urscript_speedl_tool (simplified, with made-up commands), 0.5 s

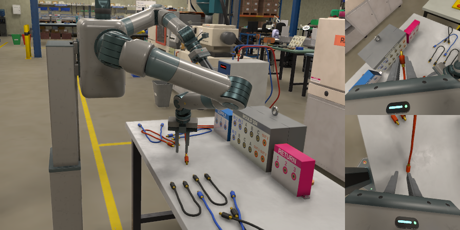R 64 613 1526, 2 96 27, 100 0 -5, 31. L 216 303 1654, 57 77 -30, -47 0 -88, 17. Base. Camera 1544, 1 28 96, 100 -3 0

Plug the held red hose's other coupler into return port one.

right: speedl(in_tool([0.018, 0.028, 0.100, 0.05, 0.01, -0.14]), a=5)
right: rq_move(193)
left: speedl(in_tool([0.000, -0.001, 0.001, 0.00, 0.00, 0.00]), a=5)
left: rq_move(255)
set_base([0.000, 0.000, 0.000])
